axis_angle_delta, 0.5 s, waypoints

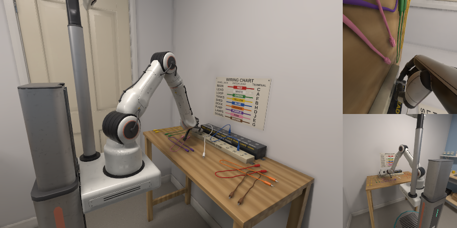R 725 308 43, 88 1 -47, 2 100 5, 0, tips 22 52 155, 27 81 157, 9 64 89, -14 61 80, -32 59 72. Base. Camera -81 -642 472, 48 84 -24, 87 -50 1

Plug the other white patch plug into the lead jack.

position: 0.1 0.0 0.0; gripper: 0.4; thumb: 0.2 -0.3 0.0; index: -0.1 0.4 0.0; middle: 0.0 -0.1 0.8; ring: 0.0 -0.4 0.5; little: 0.1 -0.3 0.4
base: 0.0 0.0 0.0
